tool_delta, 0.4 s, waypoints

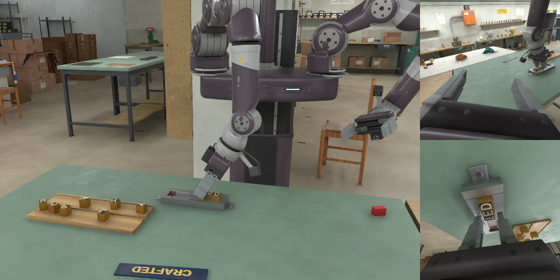R -20 421 878, -48 87 11, -24 -2 -97, 32. L 412 279 928, -63 7 -77, -72 31 62, 94. Base. Camera 1312, 0 31 95, 100 0 0

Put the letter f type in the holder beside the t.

R493501488501502501500 L500500500500500500500 B500500500
